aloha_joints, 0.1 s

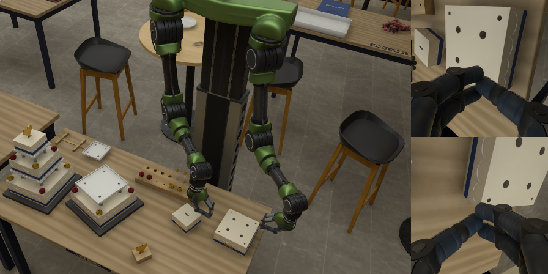R joints -48 13 72 -12 -83 -51, 416 181 862, 4 54 -84, -24 82 52, 0, tips 0 -5 145, 12 4 146, -12 4 146. L joints 45 7 82 1 -90 -139, 376 430 884, -5 -66 -75, 5 75 -66, 0, tips 0 5 145, 12 -5 146, -12 -4 147. Torso joints 768. Base. Camera 1471 528 2293, -70 -26 -66, -41 91 7
[0.787, 0.129, 1.425, 0.016, -1.573, -2.430, 0.00, 0.000, 0.005, 0.145, 0.012, -0.005, 0.146, -0.012, -0.004, 0.147, -0.831, 0.224, 1.264, -0.217, -1.448, -0.894, 0.00, 0.000, -0.005, 0.145, 0.012, 0.004, 0.146, -0.012, 0.004, 0.146, 0.768, 0.000, 0.000, 0.000]

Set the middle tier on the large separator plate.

[0.774, 0.145, 1.268, 0.014, -1.426, -2.417, 0.00, 0.000, 0.003, 0.144, 0.012, -0.004, 0.145, -0.012, -0.002, 0.146, -0.868, 0.197, 1.241, -0.072, -1.428, -0.712, 0.00, 0.000, -0.004, 0.144, 0.012, 0.003, 0.146, -0.012, 0.003, 0.146, 0.768, 0.000, 0.000, 0.000]
